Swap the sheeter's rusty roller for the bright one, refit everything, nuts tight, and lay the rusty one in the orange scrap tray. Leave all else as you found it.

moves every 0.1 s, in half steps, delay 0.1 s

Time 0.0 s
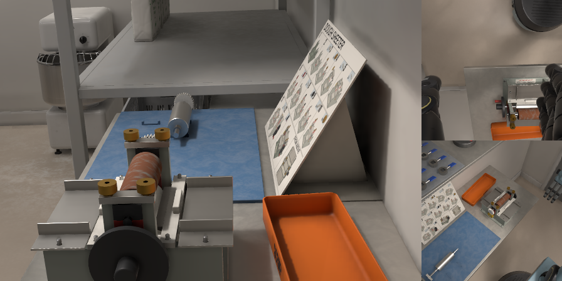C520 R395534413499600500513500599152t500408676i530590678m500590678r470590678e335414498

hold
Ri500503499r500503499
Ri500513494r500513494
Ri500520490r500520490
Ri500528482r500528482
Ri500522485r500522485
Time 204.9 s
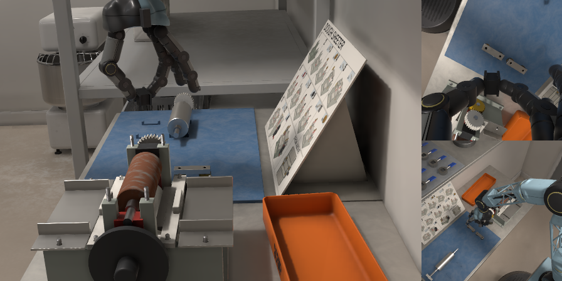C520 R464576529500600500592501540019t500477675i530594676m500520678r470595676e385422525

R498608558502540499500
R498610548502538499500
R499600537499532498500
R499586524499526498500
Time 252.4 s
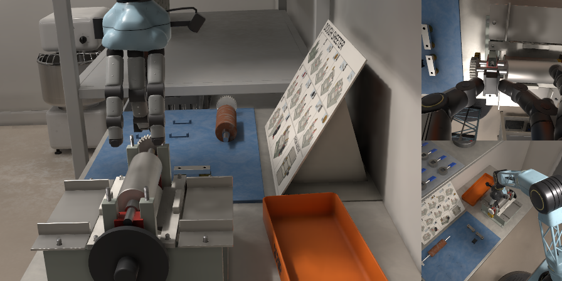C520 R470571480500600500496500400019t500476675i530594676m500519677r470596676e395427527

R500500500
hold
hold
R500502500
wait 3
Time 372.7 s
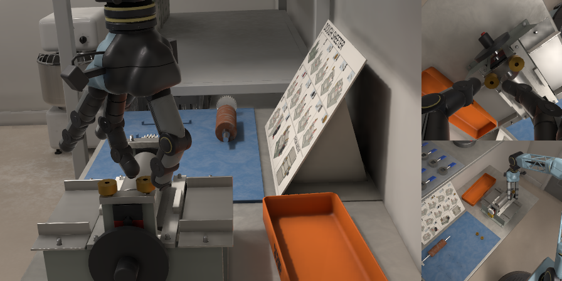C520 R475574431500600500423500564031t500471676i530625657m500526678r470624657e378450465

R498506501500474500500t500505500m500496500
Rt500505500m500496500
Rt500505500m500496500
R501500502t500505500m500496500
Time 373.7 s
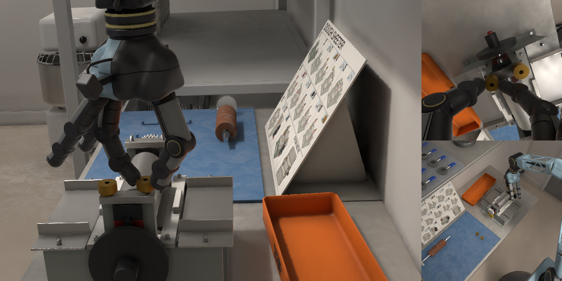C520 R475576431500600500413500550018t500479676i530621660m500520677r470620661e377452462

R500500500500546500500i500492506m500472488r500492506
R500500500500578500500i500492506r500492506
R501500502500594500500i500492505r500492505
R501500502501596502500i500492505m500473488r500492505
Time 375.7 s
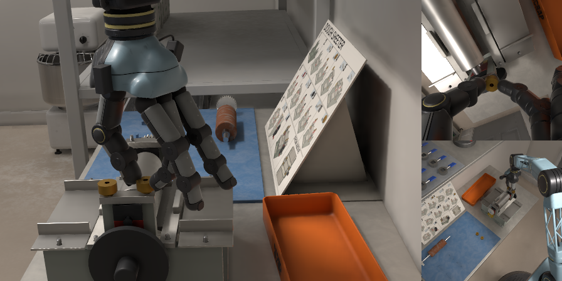C520 R474575430500600500579500439016t500479675i530603674m500519677r470594676e400444493

R503502503501598502500
R503504503500598500500
R503504503500598500500
R503504503501596502500
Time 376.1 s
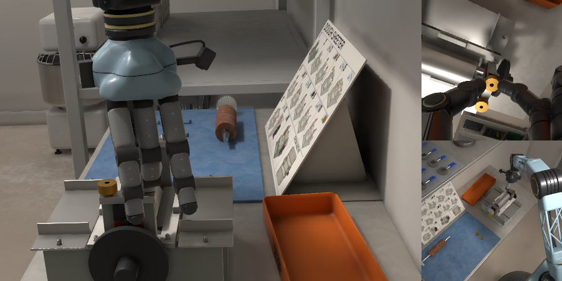C520 R474575430500600500519500402016t500479675i530603674m500519677r470594676e405445500

R501504502501596502500
R501504502500598500500
R501504502500598500500
R501504502501598502500
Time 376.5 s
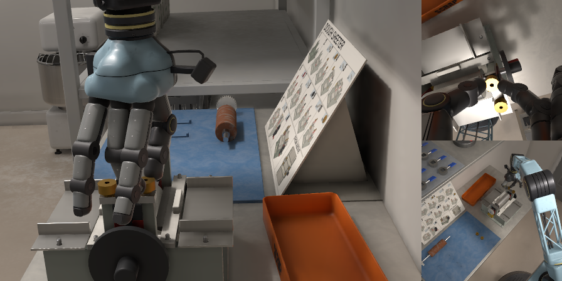C520 R474575430500600500450500414016t500479675i530603674m500519677r470594676e410447507

R501504502501598502500
R501504502501596502500
R501504502500596500500
R501506502500596500500
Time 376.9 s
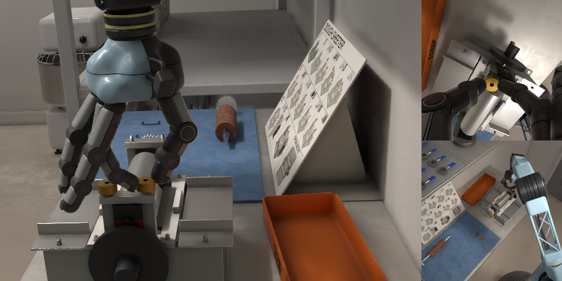C520 R474575430500600500405500468016t500479675i530603674m500519677r470594676e416450513

R501504502501596502500
R501506502501594502500
R501506502501592502500
R500506500501592502500
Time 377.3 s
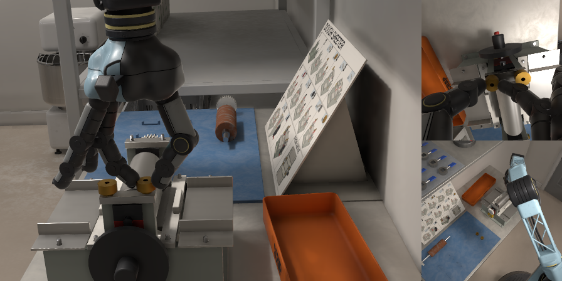C520 R474575430500600500407500537016t500479675i530603674m500519677r470594676e421454519

R500506500501592502500
R501506502501586502500t500513495i500504498m500479492
R501506502501556502500t500505499i500502499m500493498
Rt500499500i500501500m500500501
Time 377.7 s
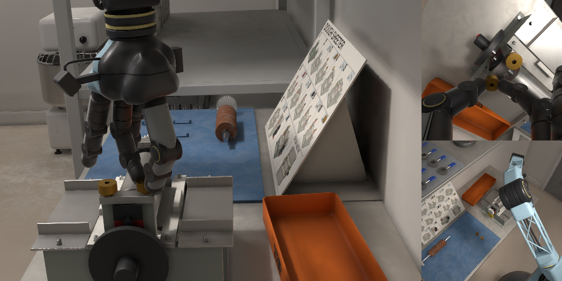C520 R474575430500600500447500585017t500479675i530604673m500519677r470594676e426459524

R498506501500502500500i500498501m500501500
Rt500499500
Rt500499500i500498501m500500499
Rt500497500i500503498m500502500r500504498
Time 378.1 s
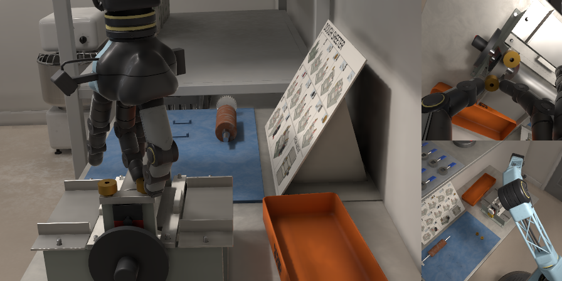C520 R474575430500600500451500587021t500477676i530603673m500521678r470594676e427460525

Rt500494500i500509494m500505500r500513494
Rt500494500i500515490m500506500r500517491
R500500500i500514490m500504500r500520488
Rt500498500i500512491m500501500r500518488
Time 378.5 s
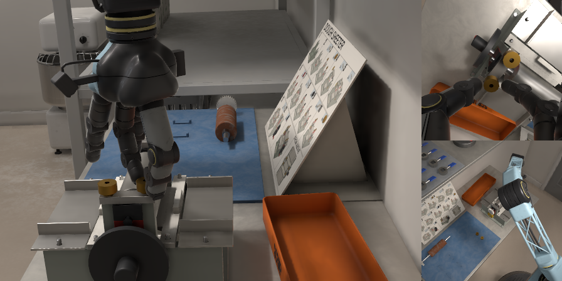C520 R474576430500600500450500587031t500472676i530613667m500526678r470607670e427460525

hold
Ri500505496r500508494
Ri500505495r500503497
Rr500502498
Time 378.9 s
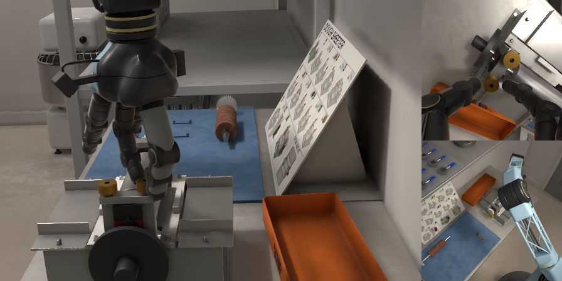C520 R474576430500600500450500587032t500471676i530621660m500526678r470623659e427460525

R500498500500496500500r500502498
R500492500500478500500r500504496
R500486500500458500500
R500484500500434500500
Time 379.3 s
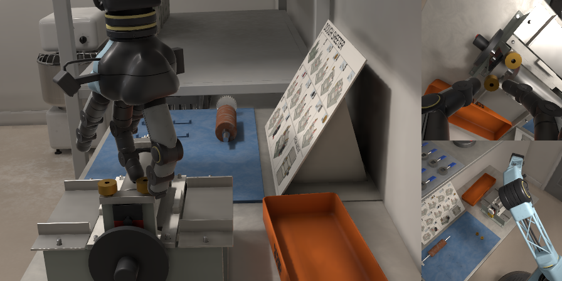C520 R474575430500600500441500581032t500471676i530624657m500526678r470622660e426459524

R500488500499416498500r500504496
R500494500499408498500r500503497
R498498501500406500500
R500498500500406500500
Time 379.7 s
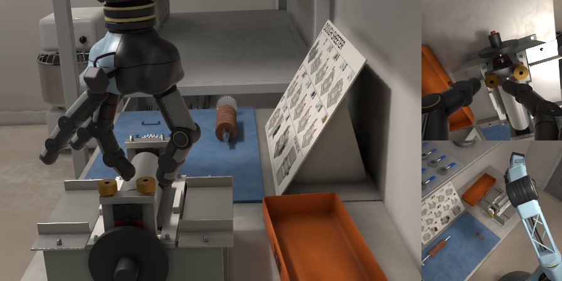C520 R474573430500600500405500533032t500471676i530624657m500526678r470621660e421454520

R500498500499408498500
R500498500499408498500r500503497
R500500500499406498500
R501498502500402500500
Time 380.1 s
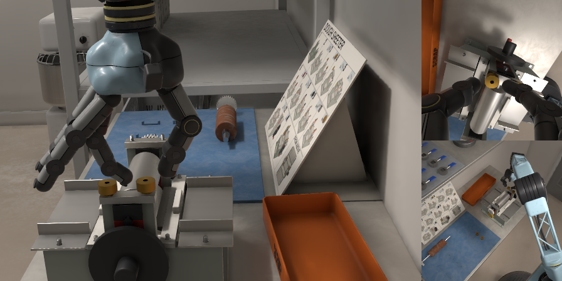C520 R474573430500600500406500465032t500471676i530624657m500526678r470621661e416450514

R498498501500402500500r500503497
R500498500499404498500
R500500500499404498500
R500500500500402500500r500503497
